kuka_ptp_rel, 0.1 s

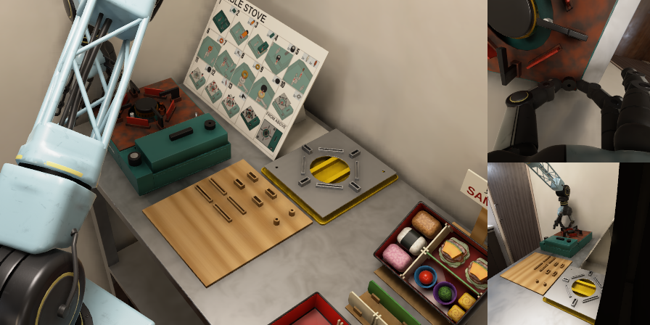R joints -15 58 40 83 -39 50 -106, 660 516 94, -1 9 -100, -99 16 2, 27, tips 0 -26 175, 30 101 173, 0 24 177, -30 102 173. Torso joints 589. Camera -116 -457 969, 61 41 -68, 56 -83 1

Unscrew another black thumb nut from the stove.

PTP_REL {A1 -0.60, A2 -0.33, A3 -0.89, A4 0.14, A5 0.50, A6 -0.54, A7 3.11}
GRIP(18.6)
SET_thumb({thumb_x 0.0, thumb_y 2.7, thumb_z -1.0})
SET_index({index_x 0.0, index_y -2.8, index_z 2.9})
SET_middle({middle_x 0.0, middle_y -5.6, middle_z -1.9})
SET_ring({ring_x 0.0, ring_y -3.0, ring_z 3.0})
